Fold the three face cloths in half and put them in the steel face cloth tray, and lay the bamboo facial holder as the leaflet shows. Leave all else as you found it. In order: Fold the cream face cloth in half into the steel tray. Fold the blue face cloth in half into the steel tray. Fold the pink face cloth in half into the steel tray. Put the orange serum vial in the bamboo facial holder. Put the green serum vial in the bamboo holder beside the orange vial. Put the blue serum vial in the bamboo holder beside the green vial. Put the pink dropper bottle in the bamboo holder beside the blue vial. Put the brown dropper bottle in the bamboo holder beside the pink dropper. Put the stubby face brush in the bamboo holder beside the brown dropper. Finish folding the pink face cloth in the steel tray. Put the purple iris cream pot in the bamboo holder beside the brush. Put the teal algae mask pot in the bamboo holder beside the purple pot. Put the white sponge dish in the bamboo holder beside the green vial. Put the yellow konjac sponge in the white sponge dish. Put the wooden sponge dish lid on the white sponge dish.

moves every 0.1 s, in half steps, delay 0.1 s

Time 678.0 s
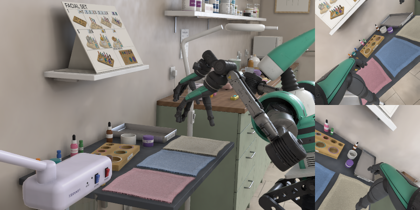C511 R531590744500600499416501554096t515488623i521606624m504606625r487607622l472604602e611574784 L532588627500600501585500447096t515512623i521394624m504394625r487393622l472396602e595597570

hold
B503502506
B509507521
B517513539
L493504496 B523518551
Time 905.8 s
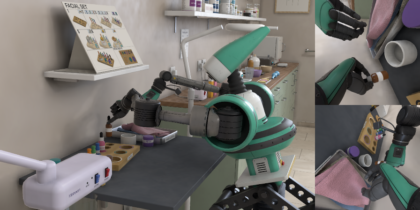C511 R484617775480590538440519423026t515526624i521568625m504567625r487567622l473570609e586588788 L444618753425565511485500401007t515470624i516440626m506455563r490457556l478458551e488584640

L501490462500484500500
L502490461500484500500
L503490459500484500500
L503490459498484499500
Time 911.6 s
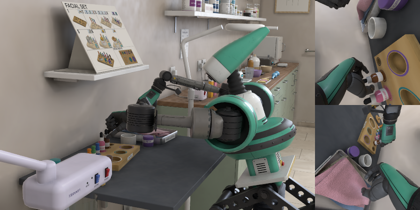C511 R484617775480590538440519423026t515526624i521568625m504567625r487567622l473570609e586588788 L445625715429566475532498405023t515480624i515426626m506457572r490460562l478460556e483584620

Lm500500502
Lm500499502r500500502l500500502
Lr500500502
hold
L503496499
L509490500l501501501
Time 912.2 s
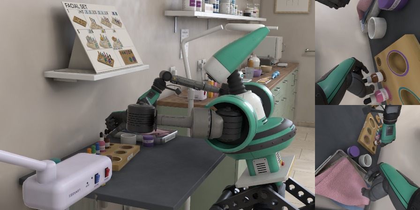C511 R484617775480590538440519423026t515526624i521568625m504567625r487567622l473570609e586588788 L445625715429566475532498405024t515480624i515426626m506457574r490460566l478460559e483584620

L516484499500502500500
L519480498
L520480497500504500500
L519480494500504500500
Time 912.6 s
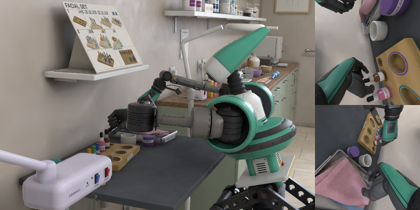C511 R484617775480590538440519423026t515526624i521568625m504567625r487567622l473570609e586588788 L448622715429566476531499405024t515480624i515426626m506457574r490460566l479461560e483583619

L517480488500506500500
L516480481500508500500
L515484474500510500500
L513486466500512500500
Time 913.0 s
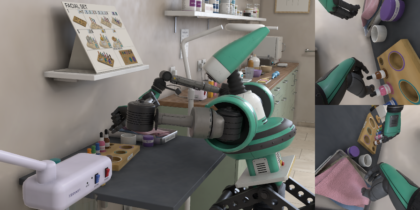C511 R484617775480590538440519423026t515526624i521568625m504567625r487567622l473570609e586588788 L451619712428566479527499404024t515480624i515426626m506457574r490460566l479461560e483582615

L509490460501516498500
L506492454501518498500
L506492449501518498500e514496424
L506492445501520498500e519494422
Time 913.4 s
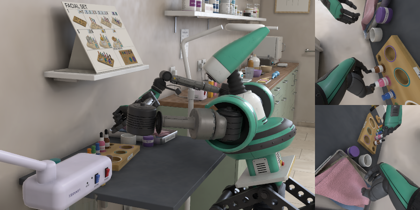C511 R484617775480590538440519423026t515526624i521568625m504567625r487567622l473570609e586588788 L453616705426566487516499401024t515480624i515426626m506457574r490460566l479461560e484582603

L507492443500520500500
L505494442498520499500
L505492442501520498500
L506492440501520498500
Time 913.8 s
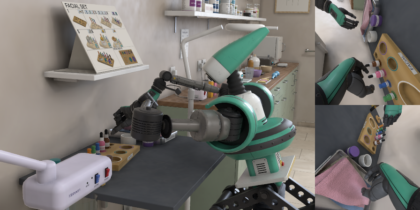C511 R484617775480590538440519423026t515526624i521568625m504567625r487567622l473570609e586588788 L455615692425566500499499400024t515480624i515426626m506457574r490460566l479461560e489582585

L504494439501520498500
L502494438500520500500
L502496438500518500500
L502496438498516499500
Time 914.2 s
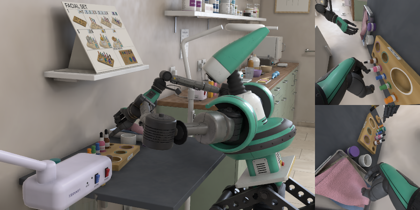C511 R484617775480590538440519423026t515526624i521568625m504567625r487567622l473570609e586588788 L456613679426566512484500401024t515480624i515426626m506457574r490460566l479461560e499583569

L502496438498516499500
L502496438498518499500
L500496437500518500500
L500498437500516500500
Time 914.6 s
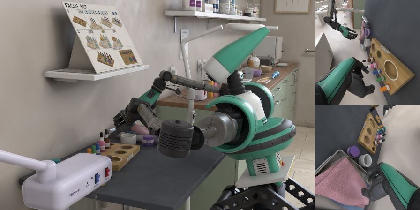C511 R484617775480590538440519423026t515526624i521568625m504567625r487567622l473570609e586588788 L456612666428566521472500404024t515480624i515426626m506457574r490460566l479461560e510585557

L502498438498516499500
L502498438498516499500
L501500440498516499500
L504502444500516500500
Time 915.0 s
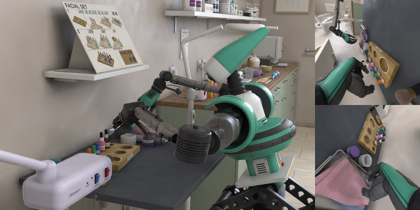C511 R484617775480590538440519423026t515526624i521568625m504567625r487567622l473570609e586588788 L456612653431566528462500408024t515480624i515426626m506457574r490460566l479461560e522587549

L505504446500514500500
L506508449502512501500
L507514454502512501500
L510522458501510503500
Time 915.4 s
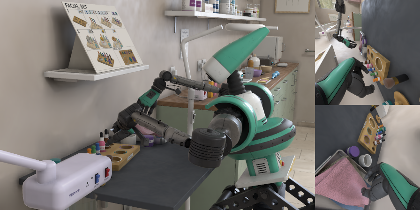C511 R484617775480590538440519423026t515526624i521568625m504567625r487567622l473570609e586588788 L457613644433566535454500411024t515480624i515426626m506457574r490460566l479461560e532588545

L510526462501508503500e532514489
L509528469501506503500
L506528474501506503500
L504532479501506503500
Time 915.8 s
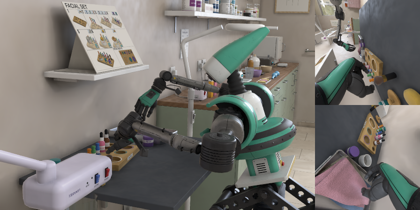C511 R484617775480590538440519423026t515526624i521568625m504567625r487567622l473570609e586588788 L459619635434564540448500415024t515480624i515426626m506457574r490460566l479461560e539591543

L498528486501504503500
L495526493501502503500
L492526498
L487524503
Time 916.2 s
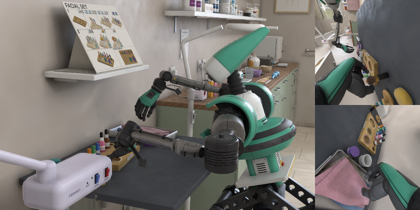C511 R484617775480590538440519423026t515526624i521568625m504567625r487567622l473570609e586588788 L459625633434562543446500416024t515480624i515426626m506457574r490460566l479461560e541591542

L486520506
L487518507500502500500
L488514505
hold
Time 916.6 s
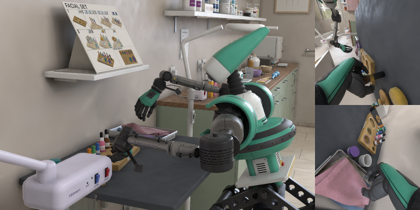C511 R484617775480590538440519423026t515526624i521568625m504567625r487567622l473570609e586588788 L456629634434562543445500416024t515480624i515426626m506457574r490460566l479461560e538591543

hold
hold
hold
L503502504t500498500i500504500
L503502508t500495500i500507500
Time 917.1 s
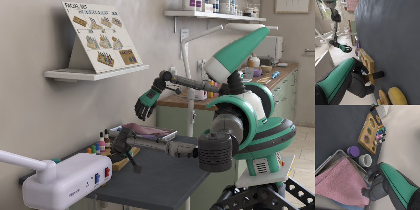C511 R484617775480590538440519423026t515526624i521568625m504567625r487567622l473570609e586588788 L456630634434562543445500416024t515480624i515426626m506457574r490460566l479461560e537591543

L502502505t500495500i500507500
Lt500495500i500507500
Lt500495500i500507500
Lt500496500i500507500
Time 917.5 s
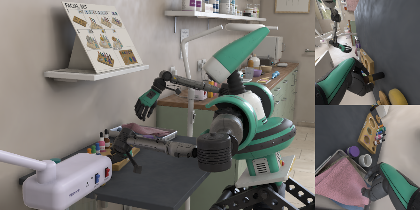C511 R484617775480590538440519423026t515526624i521568625m504567625r487567622l473570609e586588788 L456630635434562543445500416013t515474624i515435626m506456574r490460566l479461560e537591544

Lt500495500i501508500
Lt501498499i501505498
Lt501491497i502510496m500500498r500500499l500499498
Lt501485495i502514494m500500497r500500497l501500497
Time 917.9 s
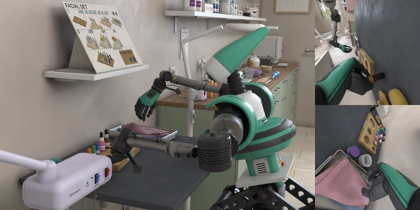C511 R484617775480590538440519423026t515526624i521568625m504567625r487567622l473570609e586588788 L456630635434562543445500416010t515472625i515439627m506456574r490460566l479461560e537591544

Lt501482495i502515495m500500497l501500497
Lm500500497r500500497l501500497
Lm500500497r500500497
Lt502484495m500500497r500500497l500500498
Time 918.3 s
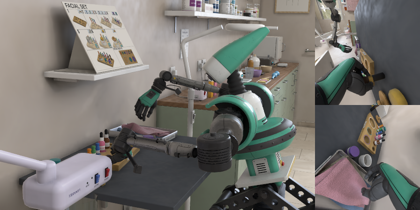C511 R484617775480590538440519423026t515526624i521568625m504567625r487567622l473570609e586588788 L456630635434562543445500416008t515471624i515440626m506456571r490460562l479461556e537591544

Lm500500497r500500497l500500498
hold
Li503516494m500500497r500499497l500499498
hold
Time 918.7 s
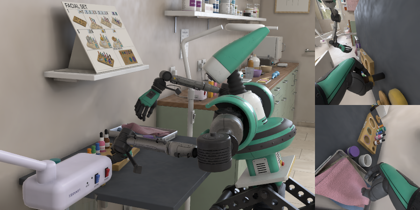C511 R484617775480590538440519423026t515526624i521568625m504567625r487567622l473570609e586588788 L456630635434562543445500416008t515471624i515440626m506456567r490460559l479461554e537591544

L502498501m500500497l500499498
L501490503m500500497r499499499
L500480504
L501474507501498503500
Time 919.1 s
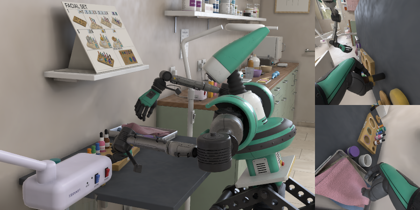C511 R484617775480590538440519423026t515526624i521568625m504567625r487567622l473570609e586588788 L456629635434562543445500416008t515471624i516440626m507456564r490459557l479459551e537591544

L502472510m500499499r500499499l500499499
L502472514500498500500
L500474518500496500500
L500476522500496500500
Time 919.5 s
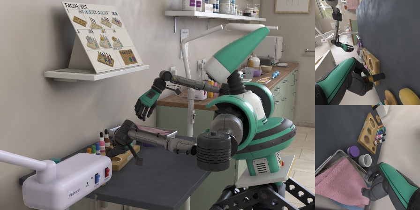C511 R484617775480590538440519423026t515526624i521568625m504567625r487567622l473570609e586588788 L456623638433561542446500416009t515471624i516440626m507455562r490458556l478458551e536590544

L502478528500494500500
L503482533500492500500
L502484539502490501500t503484496i502515495r500499500
L502486544502490501500
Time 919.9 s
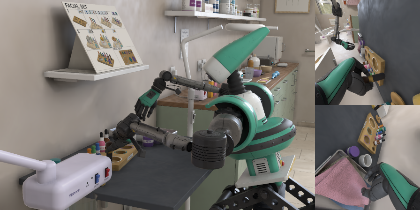C511 R484617775480590538440520423026t515526624i521568625m504567625r487567622l473570609e586588788 L456620643432562539450500413009t515471624i516440626m507455562r490458556l478458551e533589545

L502488546500490500500
L501490550500488500500
L502490553500486500500
L504490554500486500500
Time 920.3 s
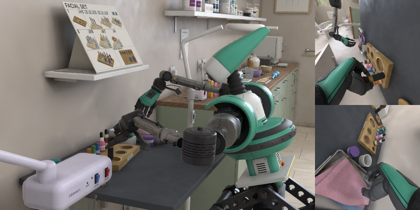C511 R484617775480590538440520423026t515526624i521568625m504567625r487567622l473570609e586588788 L456617654428561533458500409009t516471624i516440626m507455562r490457556l478458550e526588547

L503492555502486501500
L505494556502486501500
L505494556500484500500
L504496558500484500500e444486543
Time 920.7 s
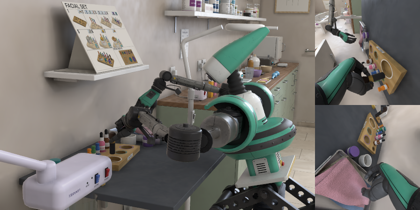C511 R484617775480590538440520423026t515526624i521568625m504567625r487567622l473570609e586588788 L457616666425561526467500406009t516471624i516440626m507455562r490457556l478458550e516587553

L505496561502482501500e444484543
L506496559501482503500
L508500560502482501500
L505496561502482501500
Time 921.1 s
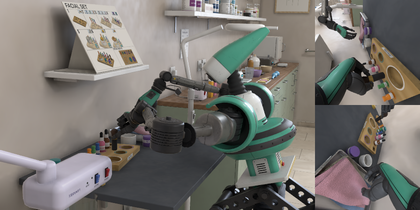C511 R484617775480590538440520423026t515526624i521568625m504567625r487567622l473570609e586589788 L458616678423561516479500402009t516471624i516440626m507455562r490457556l478458550e504584563

L508498560502482501500
L508498560500482500500
L508498560500484500500
L506498559500484500500
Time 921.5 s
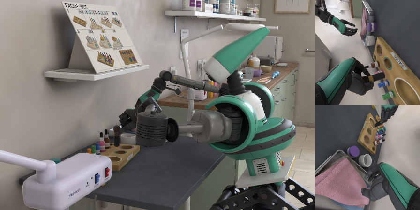C511 R484617775480590538440520423026t515526624i521568625m504567625r487567622l473570609e586588788 L459615691421561506492500400009t516471624i516440626m507455562r490457556l478458550e493583577

L507500557502484501500
L507498557502484501500
L505498556500484500500
L501500555500484500500e485490578
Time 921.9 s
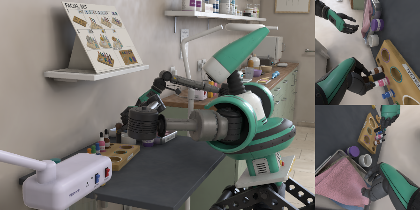C511 R484617775480590538440520423026t515526624i521568625m504567625r487567622l473570609e586588788 L460615703421561497504500400009t516471624i516440626m507455562r490457556l478458550e486583594

L499502551500486500500
L493500548501488503500
L491506545502488501500
L484506541500488500500
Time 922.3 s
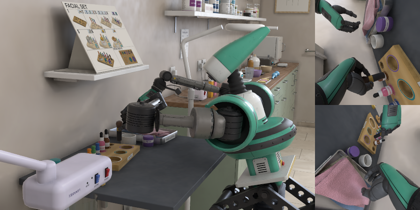C511 R484617775480590538440520423026t515526624i521568625m504567625r487567622l473570609e586588788 L459616713422561488515500401009t516471624i516440626m507455562r490457556l478458550e483582610

L481506537500490500500
L478508534500490500500
L478510529502492501500
L480510526502494501500
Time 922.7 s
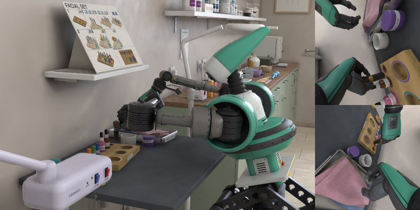C511 R484617775480590538440520423026t515526624i521568625m504567625r487567622l473570609e586588788 L455618721423561482523500403009t516471624i516440626m507455562r490457556l478458550e483583621

L479512523500494500500
L481514520500494500500
L483514516e503500520
L485514512499498502500
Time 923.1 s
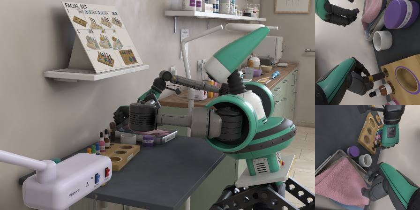C511 R484617775480590538440519423026t515526624i521568625m504567625r487567622l473570609e586588788 L451621726424562479527500404009t516471624i516440626m507455562r490457556l478458550e484585628

L487512509499496502500
hold
L499502502
hold
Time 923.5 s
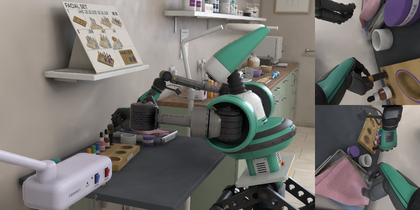C511 R484617775480590538440519423026t515526624i521568625m504567625r487567622l473570609e586588788 L448623727424561477529500404009t516471624i516440626m507455562r490457556l478458550e485585631

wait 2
L500500500
L498504499499500497500
L498506499
L501504498
L501506498
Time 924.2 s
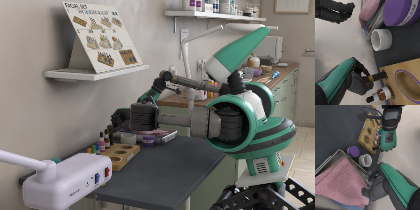C511 R484617775480590538440519423026t515526624i521568625m504567625r487567622l473570609e586588788 L448624727425562477529499404009t516471624i516440626m507455562r490457556l478458550e485586631

L500508500
L500508500
L502506501
L501508498
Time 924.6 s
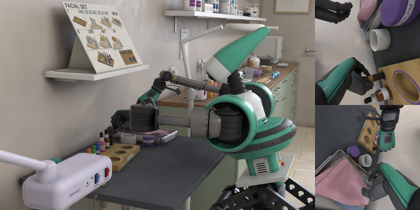C511 R484617775480590538440519423026t515526624i521568625m504567625r487567622l473570609e586588788 L448626727425562477529499404009t516471624i516440626m507455562r490457556l478458550e485587631

L501508498
L500508500
L502508501
L502508501
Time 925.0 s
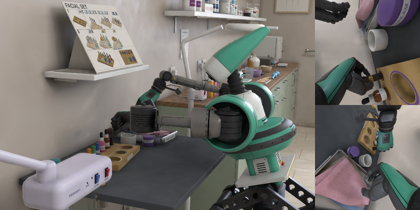C511 R484617775480590538440519423026t515526624i521568625m504567625r487567622l473570609e586588788 L448627727425562477529499404009t516471624i516440626m507455562r490457556l478458550e485588631

L500508500
L500508500
L501510498
L500498500
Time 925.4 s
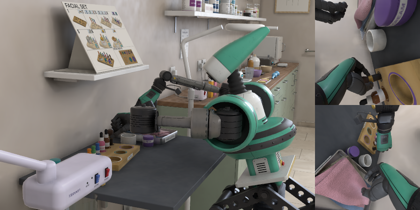C511 R484617775480590538440519423026t515526624i521568625m504567625r487567622l473570609e586588788 L448629727425561477529499404009t515471624i516440626m507455562r490457556l478458550e485588631

hold
hold
hold
L501500498
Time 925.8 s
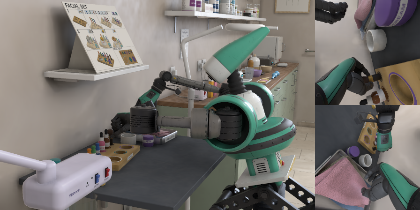C511 R484617775480590538440519423026t515526624i521568625m504567625r487567622l473570609e586588788 L448629728425562477529499404009t515471624i516440626m507455562r490457556l478458550e485588631

hold
Lt502489497i501511497
Lt500497499i500503499
Lt500501500i500499500
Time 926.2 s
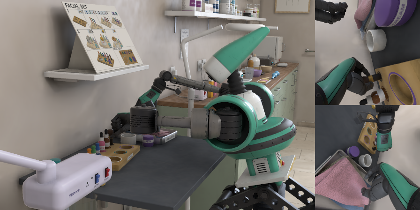C511 R484617775480590538440519423026t515526624i521568625m504567625r487567622l473570609e586588788 L448629727425562477529499404009t515471624i516439626m507455562r490457556l478458550e485588631

Lt500501500i500499500
Lt500502500i500498500
Lt500502500i500498500
Lt500506500i500492500m500500502r500501502l500501501
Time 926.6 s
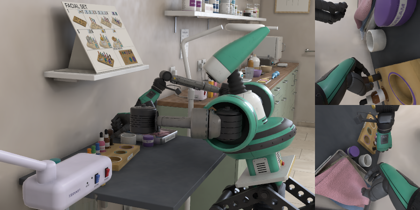C511 R484617775480590538440519423026t515526624i521568625m504567625r487567622l473570609e586588788 L448629727425562477529499404012t515473624i515438626m507455562r490457556l478458550e485588631

Lt500507500i500491499m500501505l500501503
Lt500504500m500503506r500502506l501502506
Lm500502508r500501504
Lm500500506l500500502
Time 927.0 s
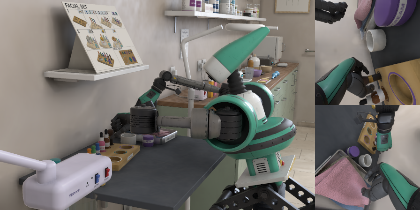C511 R484617775480590538440519423026t515526624i521568625m504567625r487567622l473570609e586588788 L448629727425562477529499404022t515479624i515429625m507456567r490459559l478460554e485588631

Lm500499505r500500502l500500502
Ll501501503
Lr500500502
Lr500500502l500500502
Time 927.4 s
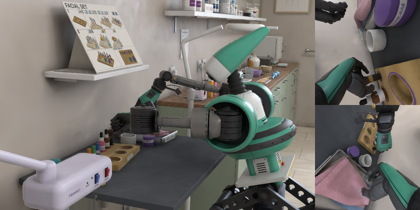C511 R484617775480590538440519423026t515526624i521568625m504567625r487567622l473570609e586588788 L448629727425562477529499404022t515479624i515428625m507457574r490459563l479461558e485588631

Lr500500502
Rt500496500i500504500m500504500r500504500l500504500 L503498499t500504500i499496500
R495498502502498501500t500491500i500509500m500510500r500510500l500510500 L504494500t500507500i499493500r500501501
R488498505504494504500t500490500i500510500m500510500r500510500l500510500 L508490502t500506500i500494500
R485500508506492505500m500507500 L513488502
